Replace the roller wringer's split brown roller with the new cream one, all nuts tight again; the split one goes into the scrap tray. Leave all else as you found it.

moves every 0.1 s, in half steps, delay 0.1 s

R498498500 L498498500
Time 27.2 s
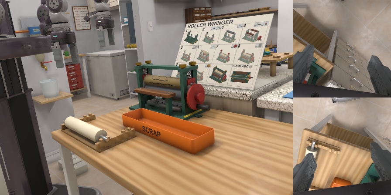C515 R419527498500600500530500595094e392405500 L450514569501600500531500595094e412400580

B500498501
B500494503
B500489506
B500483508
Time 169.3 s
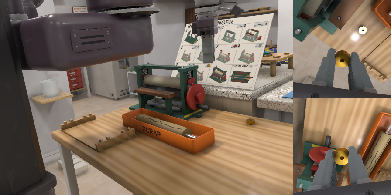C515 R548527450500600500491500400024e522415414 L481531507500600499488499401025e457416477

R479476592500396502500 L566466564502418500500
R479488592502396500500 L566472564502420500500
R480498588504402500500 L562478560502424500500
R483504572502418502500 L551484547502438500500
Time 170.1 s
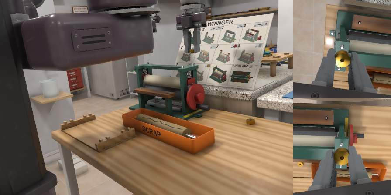C515 R542525478500600499582499443024e518425428 L500524526499600500563500422025e463427481

hold
R500498498
hold
hold
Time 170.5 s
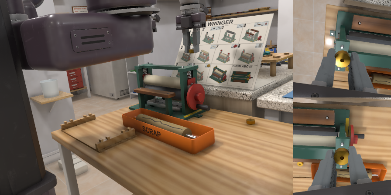C515 R542525478500600500582500442024e519425428 L500524525499600500563500422025e463427481

hold
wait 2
R500496496
L500498496
hold
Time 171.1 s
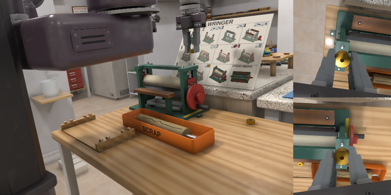C515 R542525477500600500582500442024e519424427 L500523525499600500563500422025e463427481

hold
hold
R498518496 L498516496500500498500
R496538496 L496534496
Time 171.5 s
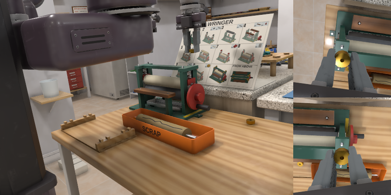C515 R542526477500600500582500442024e519425428 L500525525500600500563500422025e464427482

R498540496 L496538498
R500530498 L498528500
R500518498 L500518498
R498512496 L500510496
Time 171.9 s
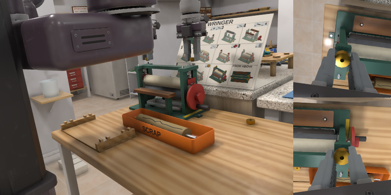C515 R542533477500600499582500442024e520429430 L500532525500600500563500422025e465431483

R498508496 L500506496
R498508496 L498508496
R500504498
hold
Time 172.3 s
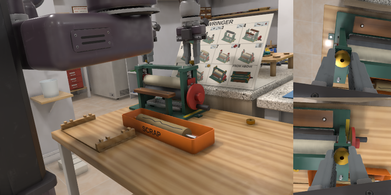C515 R542535477500600500582500442024e520431430 L500533525501600501563500422025e465432484

L498500496
hold
R500500498500506500500 L498500496500506500500
R500500498500538500500 L498500496500538500500
R500500498500576500500 L498500496498576500500
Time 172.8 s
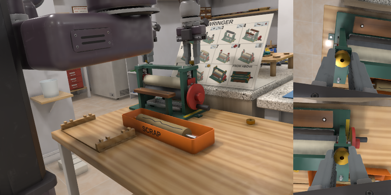C515 R542535477500600500575500433024e520431430 L500533525501600501554500416025e465432484

R500500496500602500500 L498500496498602500500
R500500496500614500500 L498500496498614500500
R500500496500618500500 L498500496498618500500
R502500496500618500500 L498500496500620500500
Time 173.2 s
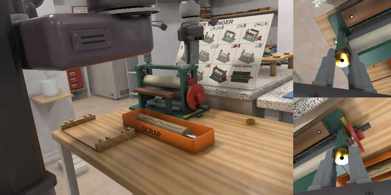C515 R542535477500600500504500400024e520431430 L500533525501600500477500403025e465432484

R501500494500618500500 L497500494500620500500
R501500494500618500500 L497500494498620500500
R501500494500620500500 L497500494498620500500
R499500492500618500500 L497500494500620500500
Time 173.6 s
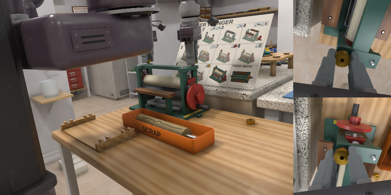C515 R542535478500600500434500425024e519431430 L500533526501600500416500446025e465432484

R499500492500618502500 L497500494500620500500
R499500492500620502500 L497500494500620500500
R499500492498620502500 L497500494500620500500
R499500492498618502500 L497500494498620500500
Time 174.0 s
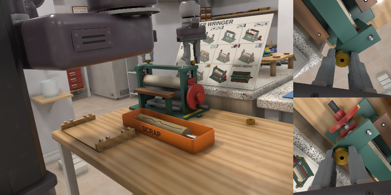C515 R542535478500600500401500514024e520431430 L500533526500600500408500540025e465432483

R497500492498618502500 L495500494498620500500
R497500492498618502500 L495500494500618500500
R497500492500620502500 L495500494500620500500
R495500492500620502500 L495500494498620500500
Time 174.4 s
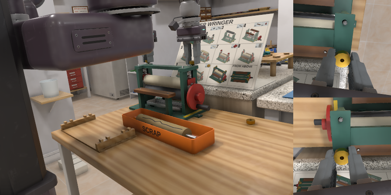C515 R542535478501600500438500579024e519431430 L500534525500600501461500592025e465432483

R495500492500620502500 L495500494498620500500
R495500492500618502500 L495500494500620500500
R495500494500618502500 L495500494500620500500
R495500494500618502500 L496500496500620500500
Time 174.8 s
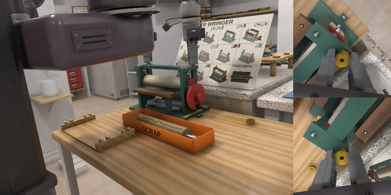C515 R542535477501600500521500598024e520431430 L500534525500600501547499588025e465432483

R495500494500618502500 L496500496500620500500
R495500494500618502500 L496500496500620500500
R496500496500618502500 L498500496500618500500
R496500496500616502500 L498500496498616500500
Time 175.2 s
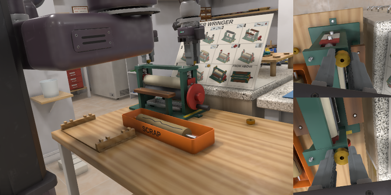C515 R542535477500600500593500536024e520431430 L500534525500600501599500510025e465433483

R498500496500604500500 L498500496498604500500
R498500496500584500512 L498500496500586500511
R498500496500550500500 L498500496500552500500
hold
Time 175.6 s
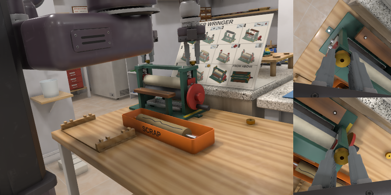C515 R542536477500600500598500479036e520431430 L499534525500600500588500453036e465433483

hold
R500498500502492500500 L500498498500494500500
R500498498502460500500 L500498498500460500500
R500498498500422500500 L498498498500422500500
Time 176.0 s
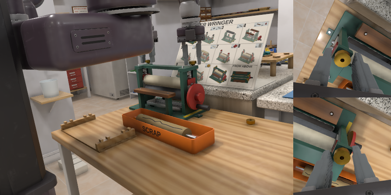C515 R542536477500600500598500481036e520431430 L500534525500600500589500455036e465433483

R500496498500396500500 L498498498500398500500
R498496498500386500500 L500498498502388500500
R500498498500382500500 L500498498502382502500
R500498498500382500500 L498498496500382502500
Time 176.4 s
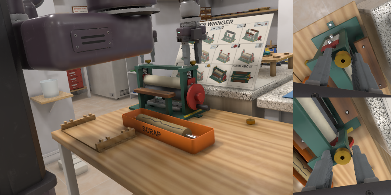C515 R542535477500600500584500554036e520431430 L500534525500600501596500529036e465433483

R500498498500382500500 L498498496500380500500
R498498498500382500500 L500498498500380500500
R498498498500382500500 L500498498500382500500
R500498498500382500500 L500498498500382502500
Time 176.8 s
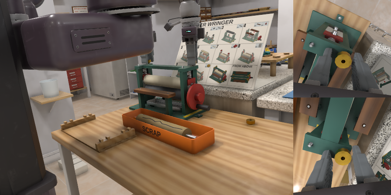C515 R542535477500600500512500599036e520431430 L500534525500600500539500592036e465433483

R500498498500382500500 L498496498500382502500
R500498496500382500500 L500498498500382500500
R500498496500382500500 L500498498502382500500
R500498498500382500500 L498498496500382502500
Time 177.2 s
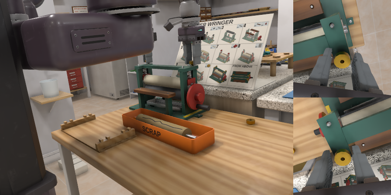C515 R542535477500600500431500573036e520431430 L500534525500600500454500589036e465433483

R500498498500382500500 L498498496500382502500
R500498498500382500500 L500498498500382500500
R500498498500382500500 L500498498502382500500
R500498498500382500500 L500498498500382500500
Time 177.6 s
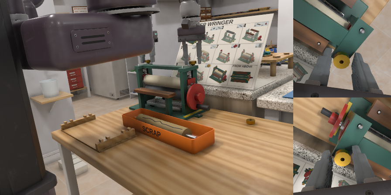C515 R542535477500600500400500494036e520431430 L500534525500600500402500521036e465434483

R498498498502382500500 L500496498500382500500
R498498498502382500500 L498496498500382500500
R500498498500382500500 L500498498502382500500
R500498498500382498500 L500498498502382502500
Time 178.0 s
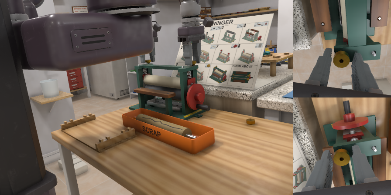C515 R542535477500600500441500419036e520431430 L500534525500600499421500438036e465433483

R500498498502382498500 L500498498500382502500
R500498498502384500500 L498498496500384500500
R500498498500396500500 L498498498502396500500
R500498498500414500500 L500498498502414500500
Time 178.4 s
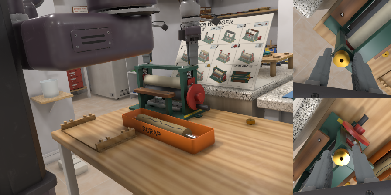C515 R542535477500600500522500403036e520431430 L500534525500600500495500400036e465433483

R498498498500448500500 L500498498500448500500
hold
hold
hold
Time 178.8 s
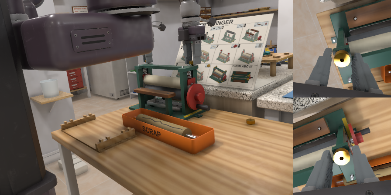C515 R542535477500600500552500414036e520431430 L500534525500600500527500404036e465433483

R500498496500500500464 L500498496500500500464
hold
hold
hold
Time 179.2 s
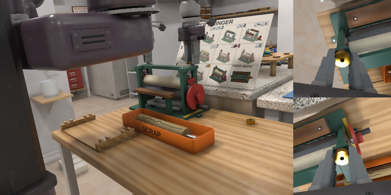C515 R542535477500600500552500414024e520431430 L500534525500600500527500404026e465433483

R500498496500522500500 L500498496500522500500
R500498496500560500500 L500498496500560500500
R500498496500592500500 L500498496500592500500
R500498496500610500500 L500498496500610500500
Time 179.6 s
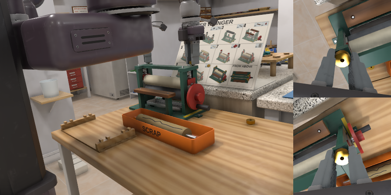C515 R542535477500600500525500403024e520431430 L500534525500600500498500400026e465433483

R500498496500616500500 L500498496500616498500
R500498496500618500500 L500498496500618498500
R500498496500618500500 L499498494500618500500
R500498496500618500500 L497498494500618500500
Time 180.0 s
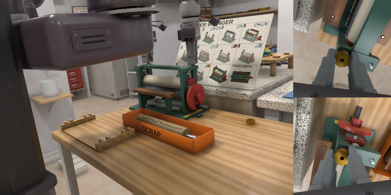C515 R542535477500600500443500418024e520431430 L500534526500600500423500436026e465434483

R500498496500618500500 L497498494498618500500
R500498496500620500500 L497498494498620500500
R499498494500618502500 L497498494498618500500
R499498494500618502500 L497498494498618500500
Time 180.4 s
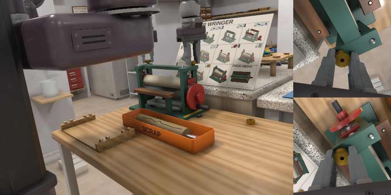C515 R542535478500600500400500491024e520431430 L500534526500600500402500518026e465434483

R499498494498618502500 L497498494498618500500
R499498494498620502500 L495498494498620500500
R499498494500618502500 L495498494498618500500
R500498496500618500500 L495498494498618500500
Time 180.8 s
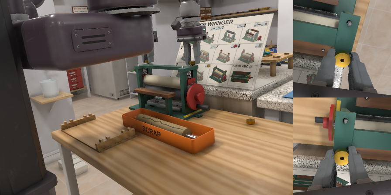C515 R542535477500600500429500571024e520431430 L500534526500600501451499587026e465434483

R500498496500618500500 L495498494498618500500
R500498496500620502500 L496498496498620500500
R500498496500618502500 L496498496498618500500
R500498496500618500500 L496498496498618500500
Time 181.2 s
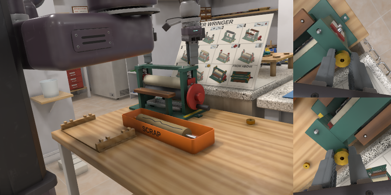C515 R542535477500600500509500600024e520431430 L500534525500600501536499593026e465434483

R500498496500618500500 L496498496498618500500
R500498496500618500500 L496498496498618500500
R500498496500618500500 L496498496500618500500
R500498496500618500500 L496498498500618500500
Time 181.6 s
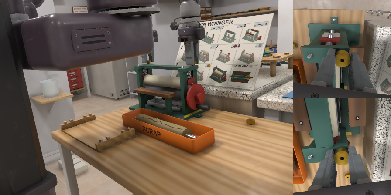C515 R542535477500600500582500557024e520431430 L500534525500600500595500532026e464434483

R500498496500612500500 L498498498500612500500
R500498496500600500500 L498498498500598500500
R500498496500570502512 L498498498500570500510
R500498496500532502500 L498498498500534500500
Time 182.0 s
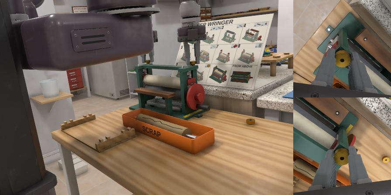C515 R542535477500600500599500484027e520431430 L500534525500600500591500458026e465434483

R500498498500508500500
hold
R498498498500478500500 L500498498500478500500
R498498498500440500500 L500498498500440500500
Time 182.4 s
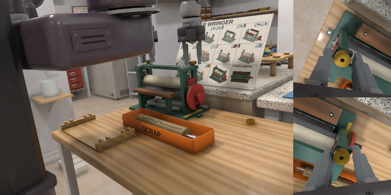C515 R542535477500600500597500477036e520431430 L500534525500600500587500451036e465434483

R500498498500408500500 L498498496500408500500
R500498498500390500500 L498498496500390500500
R500498498502384500500 L500498498502384502500
R500498498502380500500 L500498498502380502500
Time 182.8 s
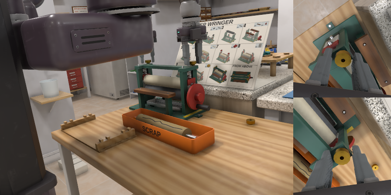C515 R542535477500600500590500544036e520431430 L500534525500600500598500518036e464434483

R500498496500382500500 L500498498500382500500
R498498496500382500500 L498498498500382500500
R498498498500382500500 L498498498500382502500
R500498498500382500500 L500498496500382502500
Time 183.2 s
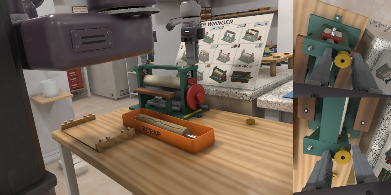C515 R542535477500600500523500597036e520431430 L499534525500600500549500587036e464434483

R500498498502382500500 L500498496500382500500
R500498498502382500500 L500498498500382500500
R500498498500382500500 L498498498500382500500
R500498498500380500500 L498498498500380502500
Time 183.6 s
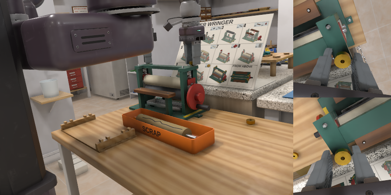C515 R542535477500600500440500580036e520431430 L500534525500600500464500593036e464434483

R500498498500382500500 L500498498500382502500
R500498498500382498500 L500498498502382500500
R498498498500382498500 L500498496502382500500
R498498496500382500500 L500498496500382500500
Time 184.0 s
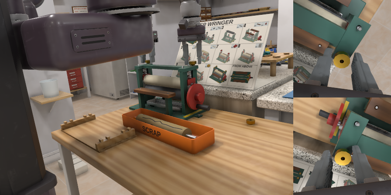C515 R542535477500600500400500504036e520431430 L500534525500600500405500532036e464434483

R500498496500382500500 L500498498500382500500
R500498498502382500500 L498498498500382500500
R500498498502382500500 L498498498500382500500
R500498498500382500500 L500498498500382502500
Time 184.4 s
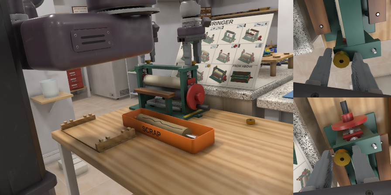C515 R542535477500600500432500426036e520431430 L499534525500600499415500448036e464434483

R498498498500382500500 L500496498500382502500
R498498498500382500500 L500498498502382500500
R500498498502388500500 L498498498502388500500
R500498498502402500500 L498498498500402500500
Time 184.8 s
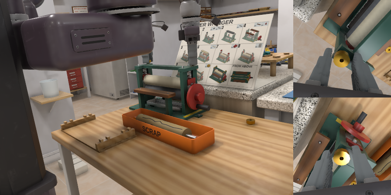C515 R542535477500600499513499401036e520431430 L500534525500600500485500401036e464434483

R500498496502430498500 L500496498500430500500
R500498498500466498500 L500498498500466500500
R498498498500492500500
hold
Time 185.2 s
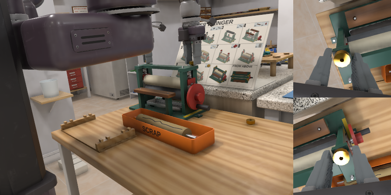C515 R542535477500600500552500415036e520431430 L500534525501600499527499404036e464434483

hold
R500498498500500500464 L500498496502500500464
hold
hold
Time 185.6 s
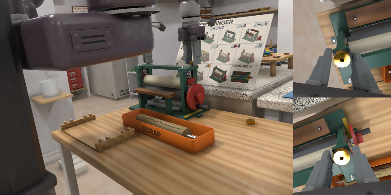C515 R542535477500600500552500414024e520431430 L500534525501600500527500404026e464434483

R500498496
R500498496500522500500 L500496496500522500500
R500498496500560500500 L500498496500560500500
R500498496500592500500 L500498496500592500500
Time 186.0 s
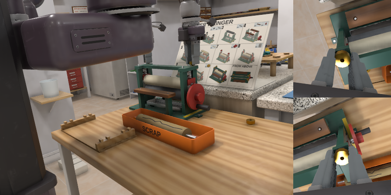C515 R542535477500600500541500409024e520431430 L500534525501600500515500401026e464434483

R500498496500608500500 L500498496500610500500
R500498496500616500500 L500498496500618500500
R500498496500618500500 L500498496500618500500
R500498496500620500500 L499498494498618500500
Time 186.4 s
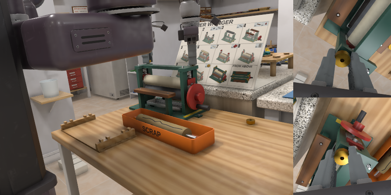C515 R542535477500600500463500407024e520431430 L500534526500600500439500421026e464434483

R500498496500620500500 L499498494498618500500
R500498496500618500500 L497498494498618500500
R500498496500618500500 L497498494498618500500
R500498496500618502500 L497498494498618500500
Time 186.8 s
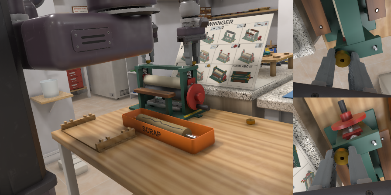C515 R542535477500600500405500469024e519431430 L500534526500600500400500496026e464435483

R500498496500618502500 L497498494498618500500
R500498496500618502500 L497498494498618500500
R500498496500618502500 L495498494498620500500
R500498496500618502500 L495498494498620500500
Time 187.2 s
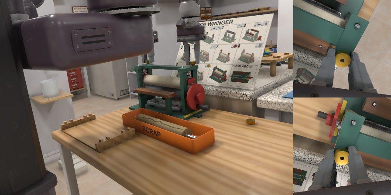C515 R542535477500600500416500554024e520431430 L500534526500600501433499574026e465435483

R500498496500620500500 L495498494498618500500
R500498496500620500500 L495498494498618500500
R500498496500618500500 L496498496498618500500
R500498496500618500500 L496498496498618500500
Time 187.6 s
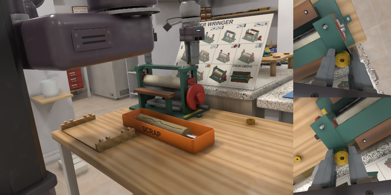C515 R542535477500600500487500599024e520431430 L500534525500600501515499599026e464435482

R500498496500618500500 L496498496498618500500
R500498496500618500500 L496498496498618500500
R500498496500618500500 L496498496498618500500
R500498496500618500500 L496498498500618500500
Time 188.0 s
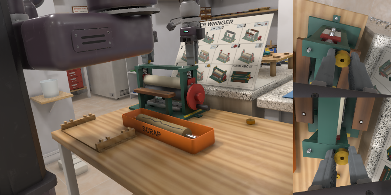C515 R542536477500600500575500566024e520431430 L500534525500600500591500543026e464435482

R500498496500620502500 L496498498500618500500
R500498496500612502500 L496498498500612500500
R500498496500598500500 L498498498500600500500
R500498496500570500512 L498498498500570500510
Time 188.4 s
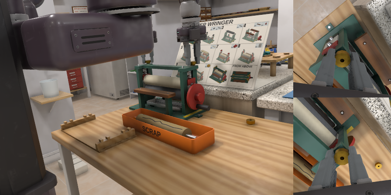C515 R542536477500600500600500498024e520431430 L500534525500600500596500471026e464435482

R500498496500534500500 L498498498500532500500
L498496498500508500500
hold
R500498498500478500500 L500498498500478500500
